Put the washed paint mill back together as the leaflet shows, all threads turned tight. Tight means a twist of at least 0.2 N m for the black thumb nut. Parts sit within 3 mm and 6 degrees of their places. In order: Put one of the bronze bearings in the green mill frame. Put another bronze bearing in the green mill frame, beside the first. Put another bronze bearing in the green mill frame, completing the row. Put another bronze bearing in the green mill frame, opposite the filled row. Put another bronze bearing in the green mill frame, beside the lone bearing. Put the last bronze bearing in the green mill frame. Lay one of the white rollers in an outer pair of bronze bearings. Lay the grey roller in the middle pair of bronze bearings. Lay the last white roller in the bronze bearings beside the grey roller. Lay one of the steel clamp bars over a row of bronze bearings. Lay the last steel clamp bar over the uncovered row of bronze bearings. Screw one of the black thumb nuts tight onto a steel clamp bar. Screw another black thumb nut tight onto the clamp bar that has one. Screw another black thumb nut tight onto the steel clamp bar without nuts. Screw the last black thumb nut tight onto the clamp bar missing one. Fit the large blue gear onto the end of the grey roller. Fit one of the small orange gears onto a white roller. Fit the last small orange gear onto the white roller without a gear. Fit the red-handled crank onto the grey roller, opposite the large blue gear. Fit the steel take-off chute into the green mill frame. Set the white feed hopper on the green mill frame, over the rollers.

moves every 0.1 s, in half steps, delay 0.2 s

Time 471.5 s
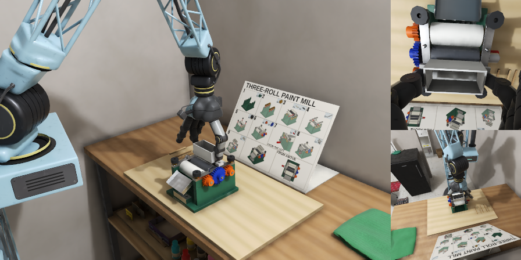C524 R501638525499600500438500579085t500443676i530607671m500552678r470603673e465478463

hold
hold
hold
Rt500514499m500477497r500504498
Rt500505500m500492500r500501499
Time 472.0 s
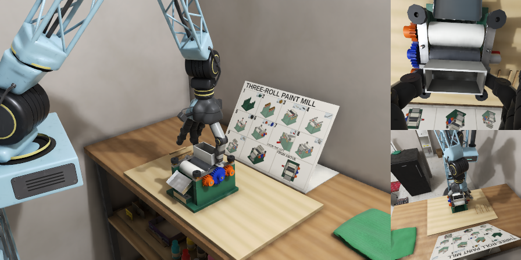C524 R501639525499600499438500579085t500443676i530607671m500552678r470603673e466479464

Rt500499500m500501500r500499500
Rr500499501
Rt500499500r500496502
Rt500499500m500501500
Rt500497500i500502499m500503500r500501500
Rt500493500i500507495m500509500r500509495
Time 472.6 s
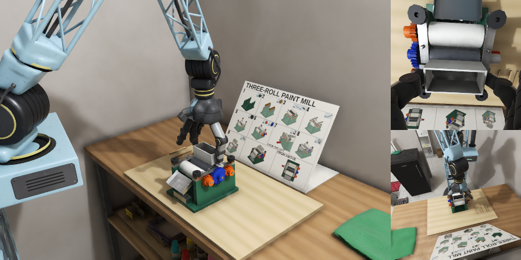C524 R501639525499600500438500579090t500441676i530607671m500554678r470601674e466479464

Rt500490500m500511500r500516489
Rt500489500i500513490m500511500r500511492
Ri500510492m500508500r500513490
Rt500496500i500509493r500513490
Rt500499500i500506495
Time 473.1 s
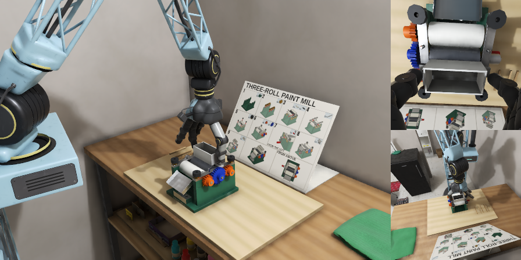C524 R501639525499600500438500579112t500430676i530617664m500566678r470611668e466479464

Rr500505496
Rr500504496
hold
Ri500501499
hold
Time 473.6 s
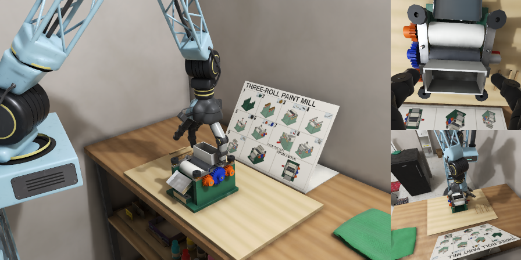C524 R501639525499600500438500579117t500429676i530624658m500569678r470622659e466479464

hold
R498494499
R498488499
R500478500
R502470501
R501456498
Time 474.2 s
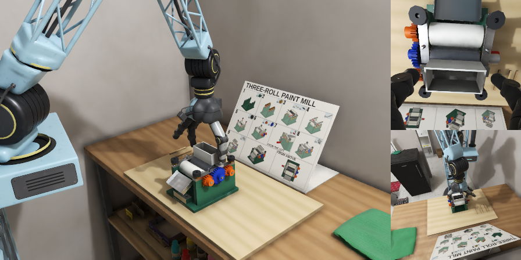C524 R501638525499600499438500579117t500428676i530625657m500569678r470624657e465478464

R498446499
R497436498
R493430495e452470478
R492434494e453472479
R493446493e460476487
